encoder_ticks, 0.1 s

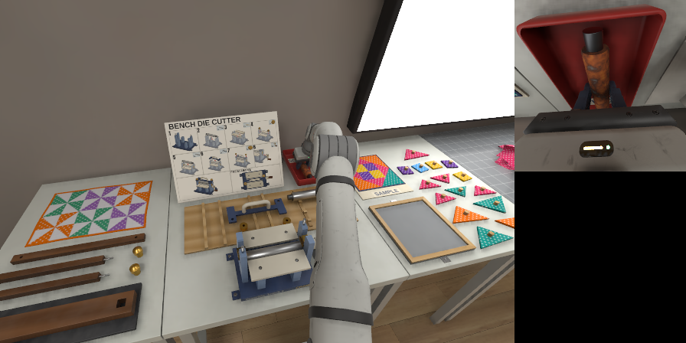R joints 20 64 54 11 42 -28, 816 -246 819, 36 0 -93, -2 100 0, 32. Torso joints 459. Base. Camera 7 132 1501, 76 -16 -63, -21 -98 0
2276,2776,2666,2169,2530,1733,32,459,0,0,2048

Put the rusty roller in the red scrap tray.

2276,2767,2677,2169,2526,1733,0,458,0,0,2048
